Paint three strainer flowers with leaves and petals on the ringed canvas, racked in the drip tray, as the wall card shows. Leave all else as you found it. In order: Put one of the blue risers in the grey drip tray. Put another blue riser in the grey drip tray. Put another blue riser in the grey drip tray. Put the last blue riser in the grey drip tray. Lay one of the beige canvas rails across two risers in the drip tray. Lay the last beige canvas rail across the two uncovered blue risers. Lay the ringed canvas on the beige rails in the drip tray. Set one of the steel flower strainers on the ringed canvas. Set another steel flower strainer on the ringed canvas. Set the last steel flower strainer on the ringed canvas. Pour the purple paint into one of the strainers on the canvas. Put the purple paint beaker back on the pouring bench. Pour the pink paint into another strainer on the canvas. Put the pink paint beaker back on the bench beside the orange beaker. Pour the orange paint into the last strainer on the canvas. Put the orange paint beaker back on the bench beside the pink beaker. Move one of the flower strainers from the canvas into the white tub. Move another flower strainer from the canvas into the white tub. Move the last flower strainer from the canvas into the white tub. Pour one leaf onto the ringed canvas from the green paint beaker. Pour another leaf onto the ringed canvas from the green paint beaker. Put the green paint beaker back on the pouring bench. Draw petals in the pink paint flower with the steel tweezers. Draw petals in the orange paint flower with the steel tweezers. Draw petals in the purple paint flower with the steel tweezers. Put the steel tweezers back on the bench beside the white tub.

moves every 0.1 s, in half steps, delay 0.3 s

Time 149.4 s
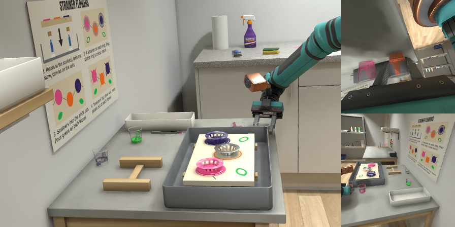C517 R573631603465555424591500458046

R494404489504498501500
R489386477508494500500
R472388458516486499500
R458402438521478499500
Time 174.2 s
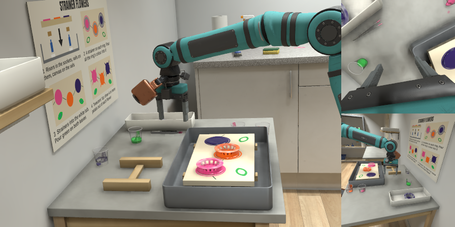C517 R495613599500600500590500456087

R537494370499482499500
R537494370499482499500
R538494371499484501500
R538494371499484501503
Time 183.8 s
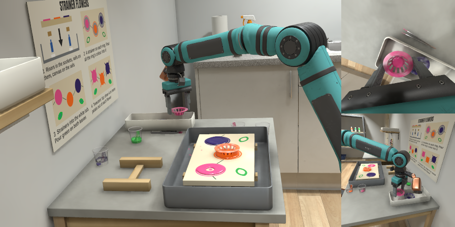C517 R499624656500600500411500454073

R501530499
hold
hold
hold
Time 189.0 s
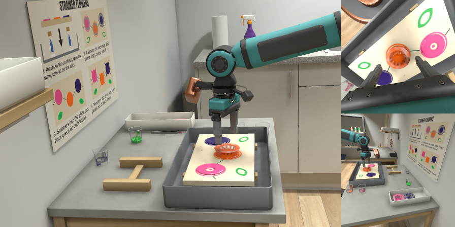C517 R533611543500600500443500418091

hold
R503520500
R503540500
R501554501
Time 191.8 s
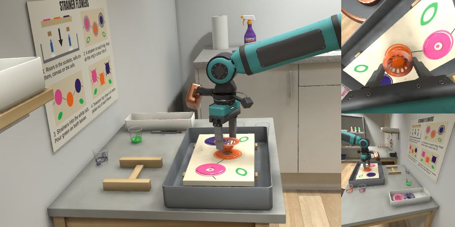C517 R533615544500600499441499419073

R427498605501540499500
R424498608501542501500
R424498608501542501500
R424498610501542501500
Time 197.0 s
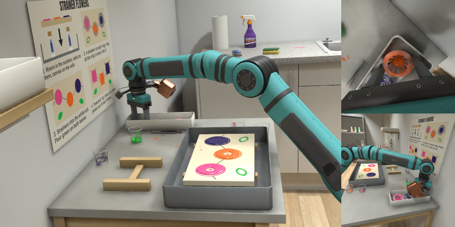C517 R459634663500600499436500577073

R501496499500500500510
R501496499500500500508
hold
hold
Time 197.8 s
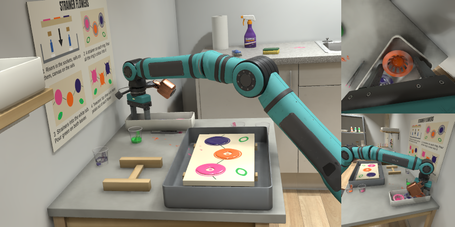C517 R459634663500600499436501577081

R501404493506496500500
R503390483511488497497
R501410465525470494500
R501444448540454491500
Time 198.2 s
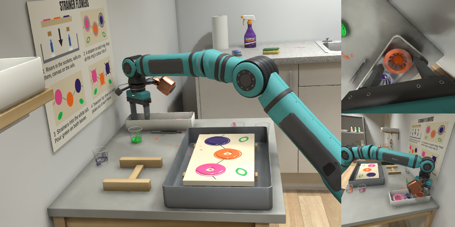C517 R459628663500600499436501577081

R501478434549442490500
R500492429554438489500
R499498428554438489500
R497500429554438489496
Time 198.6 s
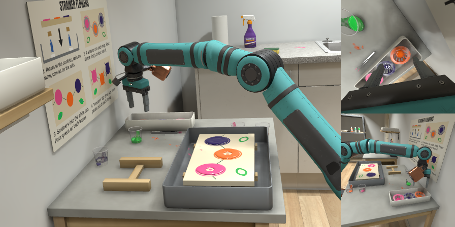C517 R459615656502598519420490559078

R497498426554438489500
R496498425555438490500
R493496422555436490500
R491498421552436490496
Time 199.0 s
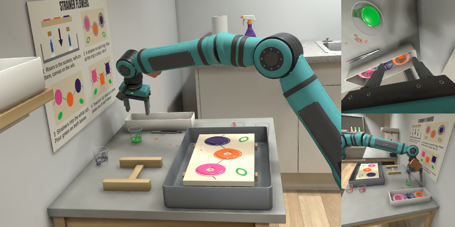C517 R458615644496587549403484521074

R490498422551438489500
R491504426549442490500
R494518443537456494500
R497530463523472497500
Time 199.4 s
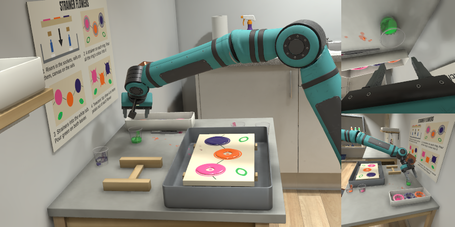C517 R457615631478568570403491479070

R499528482
hold
hold
R504496499500500500500
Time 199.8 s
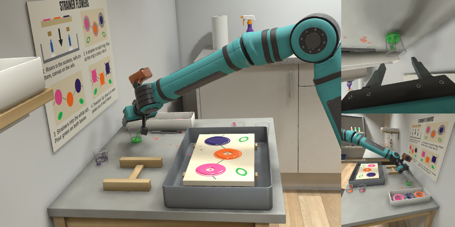C517 R455620623465556575409500458070

hold
hold
R501496499
hold
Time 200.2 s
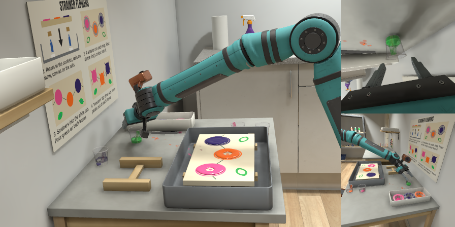C517 R455620623465556575409500458070

hold
R501512499
R501526499
R503542500
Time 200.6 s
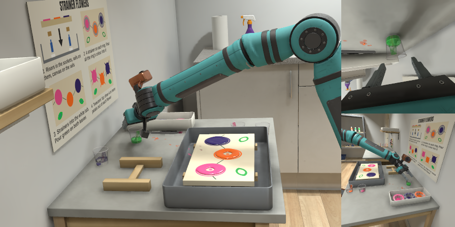C517 R455620623465556575409500458070

R503544500
R503542500
R501536499
hold
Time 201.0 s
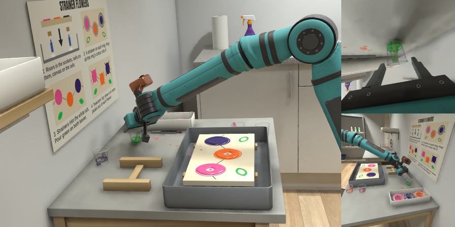C517 R456626623465556575409500458070

R503508497
hold
R501496499500500500497
hold
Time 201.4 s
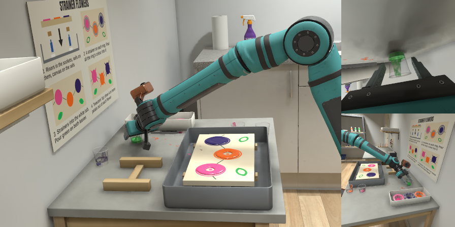C517 R456631623465556575409500458070

R501496499500500500497
hold
R503496497500500500497
hold
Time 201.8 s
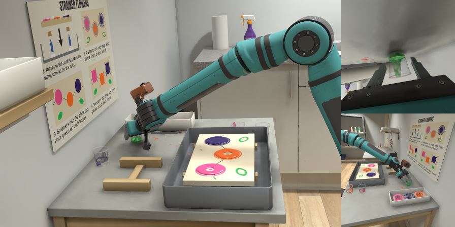C517 R456631624465556575409500458064

R501498499500500500497
hold
R501496499500500500497
hold
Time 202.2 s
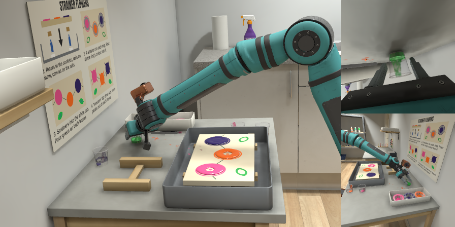C517 R456631623465556575409500458058

R501496499501500501497
hold
R500498497500500500497
hold
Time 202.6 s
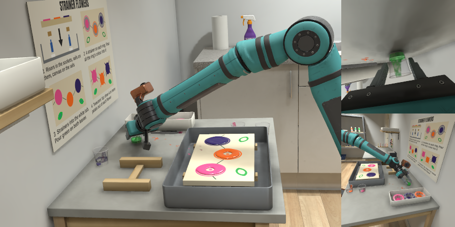C517 R456631623465556575409500458052

R501496499500500500497
hold
R501496499500500500497
hold
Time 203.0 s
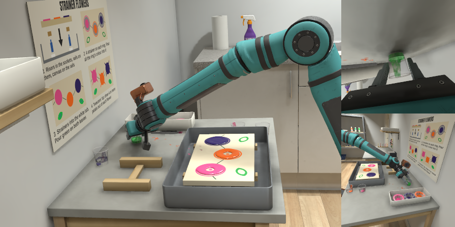C517 R455631623465556575409500458048

hold
hold
hold
hold
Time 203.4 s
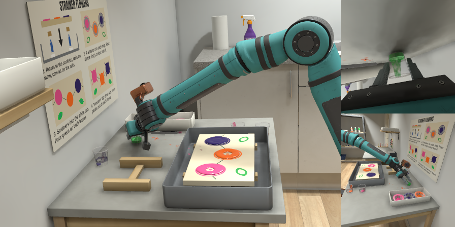C517 R455631623465556575409500458047

R508474492500498500500
R518452479499496499500
R541436450497494494500
R561442422494490492500
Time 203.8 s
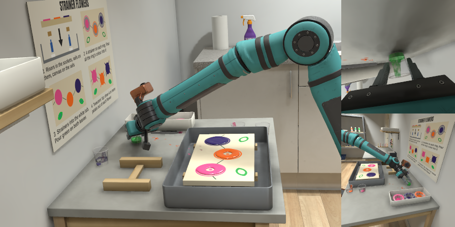C517 R456631623465556575409500458047

R573448404493488490500
R581452397493486490500
R581452397492486489500
R582454395492486489500
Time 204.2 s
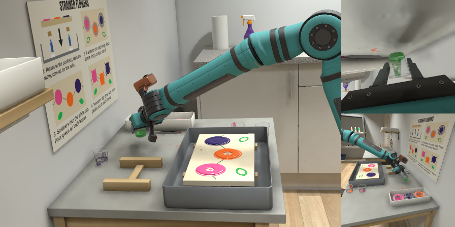C517 R464621612464560572412503453047

R582458395492488489500
R583462394492486489500
R585464392493486487500
R585466392493486487500
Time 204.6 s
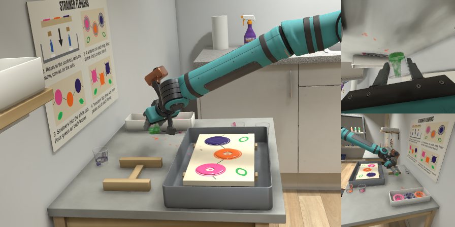C517 R478614594462565566416506446047

R585470392493486487500
R586474391492486486500
R586478391492486486500
R586482391492486486500
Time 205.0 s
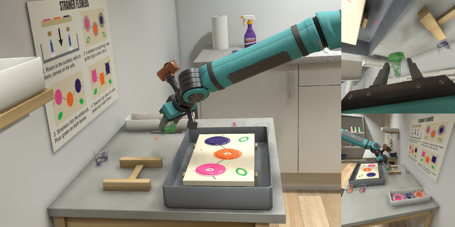C517 R492608576462570560422509439047

R588488390493486487500
R588492390494486486500
R589496391494486486500
R589500391493486484500
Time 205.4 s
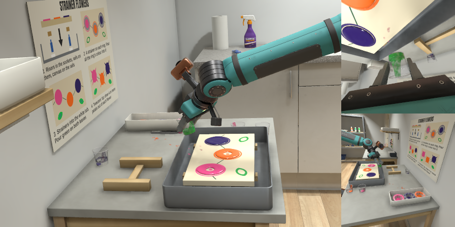C517 R507605557463576554428513432047

R589502391494486486500
R589506391494486486500
R589508391494486486500
R588512392494486486500
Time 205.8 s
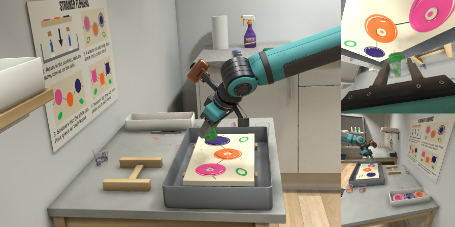C517 R522605538465580548435517426047

R585516395494486486500
R578522402494488486500
R559530426497490489500
R537538455497494492500
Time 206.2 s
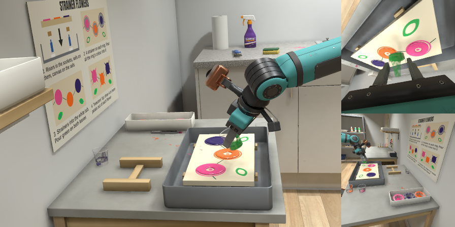C517 R537607520467584544443520420047

R517530480
hold
R501504499
hold
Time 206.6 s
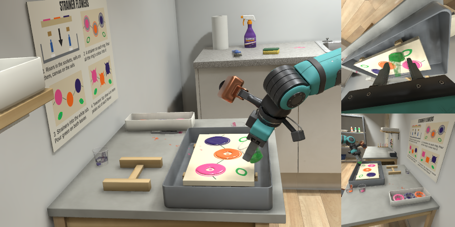C517 R545613510470586541448521417047

hold
R501498499
hold
hold
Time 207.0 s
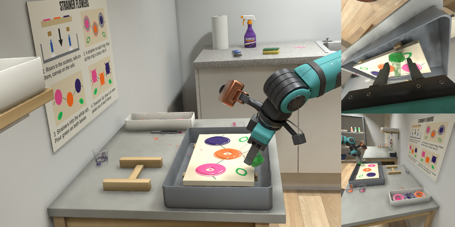C517 R545614510470586541448521417047

R501500501
hold
hold
R501498499
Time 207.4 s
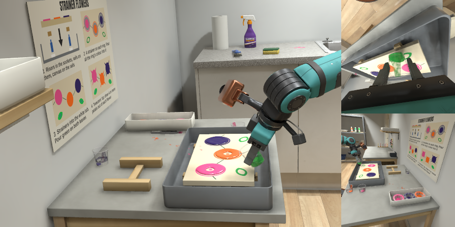C517 R545614510470586541448521417047

hold
hold
hold
hold
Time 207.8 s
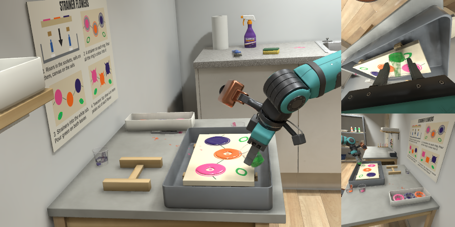C517 R545614510470586541448521417047

hold
hold
hold
hold
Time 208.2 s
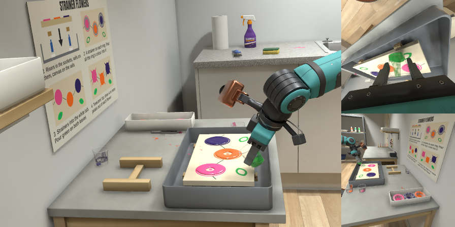C517 R545614510470586541448521417047

R503500500497500483500
R506502500493500465500
R504504499491500449500
R507504499491500443500
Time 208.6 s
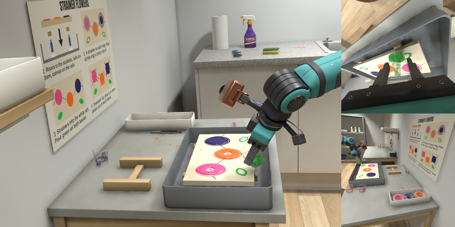C517 R546614510472587540449522417047

R506502497491500443500
R506502500490500442500
R503500500490500442500
R503498500490500442500
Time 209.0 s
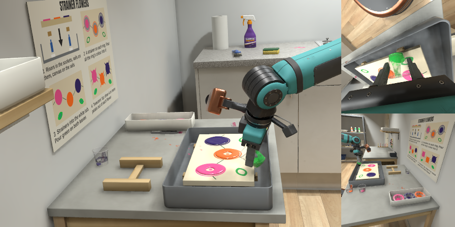C517 R546615510500593536457532415047

R501496499490500445500
R500492500491500446500
R499490501493500451500
R499488499493500456500
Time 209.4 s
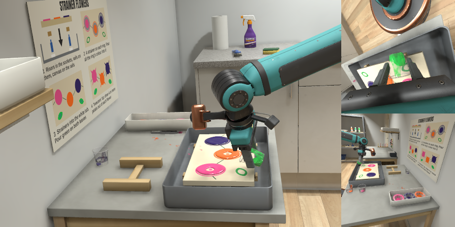C517 R546615509532590530470539413047

R500490494496502470500
R503494489
R506498486
R504498487
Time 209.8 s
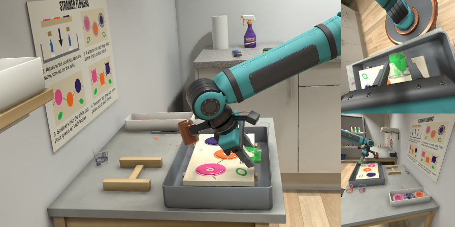C517 R546614509555580526481542411047

hold
R500498500
R501498507
R501498513
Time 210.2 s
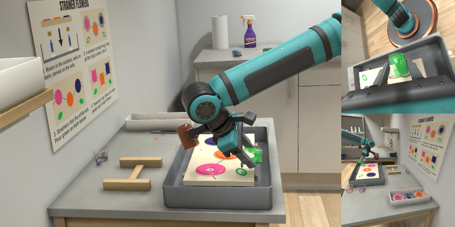C517 R546613507557578526481542411047

R500498517
R500498520
R497498520
R499498518
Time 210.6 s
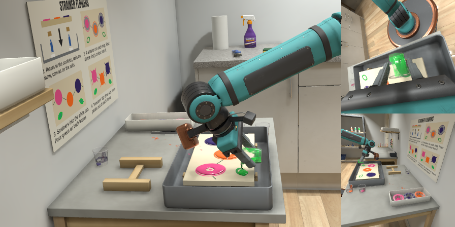C517 R546613509557578526481542411047

R499498513
hold
R503498500
R503498494
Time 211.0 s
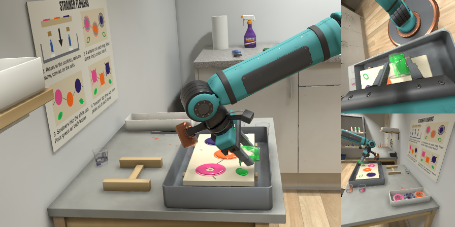C517 R546614512557578525481542411047

R504498487
R504498484
R506498480
R504498482
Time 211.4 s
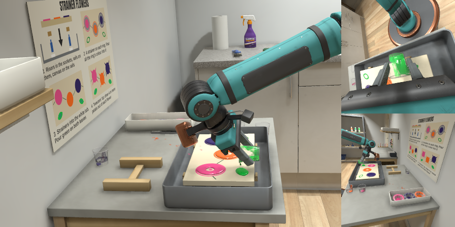C517 R546614511557578526481542411047

hold
R503498497
R500498506
R501498510500500506500
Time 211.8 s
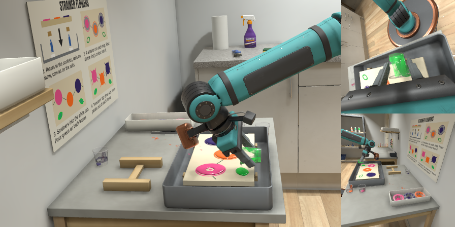C517 R546614508556578526481542411047

R503504508504500524500
R506508506509500548500
R507506501513500572500
R504502501516498589500
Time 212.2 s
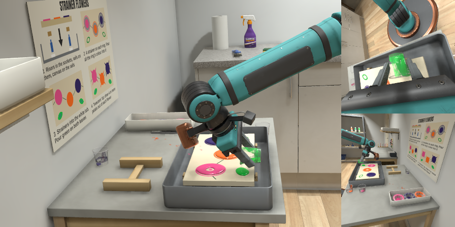C517 R546614509553580526480542412047

R500498500517498596500
R497494500516500598500
R494492500511500585500
R494490500509498568500
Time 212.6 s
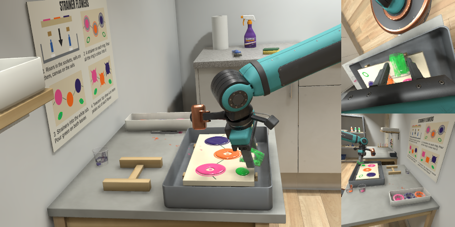C517 R547615510512593534461536415047

R496494499506498542500
R499496499
hold
hold
